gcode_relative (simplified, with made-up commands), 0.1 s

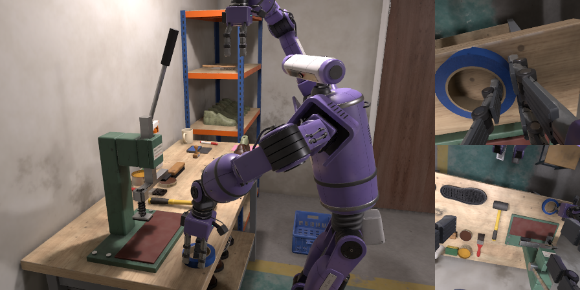R 335 47 654, 0 0 -100, 0 100 0, 128. L 404 413 33, 16 0 -99, -1 100 0, 17. Camera 67 1318 718, 26 -92 -30, -96 -26 -2

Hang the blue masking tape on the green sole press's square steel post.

T2 G91 G1 X0.0 Y0.0 Z0.0 A0.0 B0.0 C0.0 S0.0
